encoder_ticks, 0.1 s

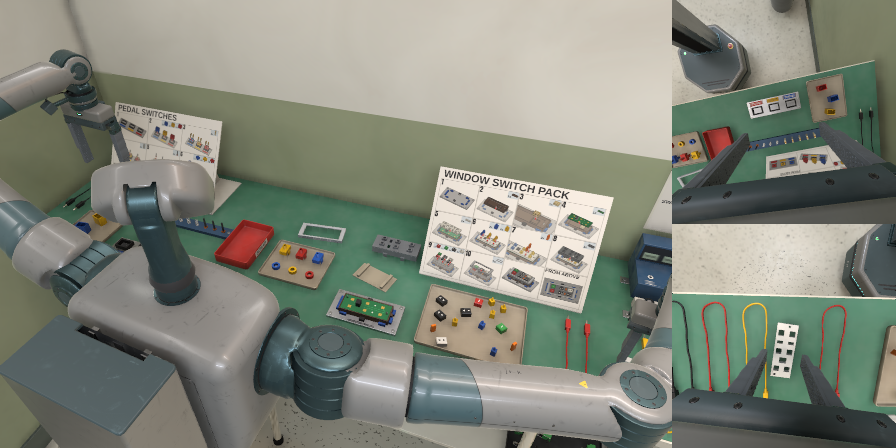R joints 79 76 -79 63 89 -89 -10, 524 -755 65, 0 2 -100, 6 100 2, 62. L joints 1 112 9 101 113 -94 13, 436 586 301, 0 0 -100, 0 100 0, 128. Torso joints 662. Base. Camera -295 -442 992, 69 34 -64, 42 -91 -3
2942,2916,1146,2764,3058,1041,1931,62,2055,3321,2147,3195,3338,973,2200,128,662,0,0,2048

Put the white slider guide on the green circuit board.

2935,2915,1144,2764,3053,1053,1933,62,2055,3321,2147,3196,3338,973,2200,128,662,0,0,2048
